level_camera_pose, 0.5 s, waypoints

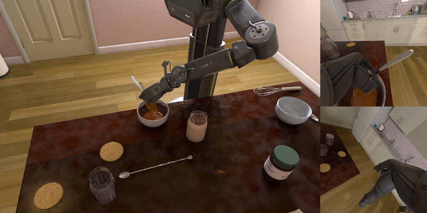R -250 190 807, 0 100 0, -80 0 -61, 81, tips 13 -10 103, 18 89 104, 3 90 105, -11 90 102, -24 88 86. L -61 625 713, -37 81 46, 77 0 63, 0, tips 15 -29 91, 16 -45 92, 5 -37 54, -8 -35 48, -18 -35 44. Camera 743, 0 69 72, 100 -1 0
R438547452500600500420500439081t500500500i500500500m500500500r500500500l500500500 L485656428463581546577500563000t500500500i500500500m500500500r500500500l500500500

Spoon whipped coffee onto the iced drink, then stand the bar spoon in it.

L485670429464580548580500560000t501495497i501504498m500500501
